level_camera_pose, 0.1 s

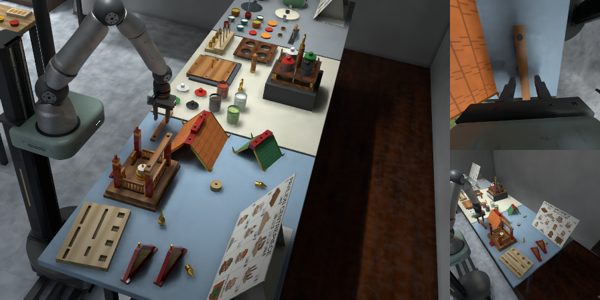R -149 1236 1568, 0 100 0, -96 0 27, 40. Base. Camera 2149, 6 66 75, 100 -10 0
R463809642500600500404500527040 B500500500

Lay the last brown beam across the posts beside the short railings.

R463811642
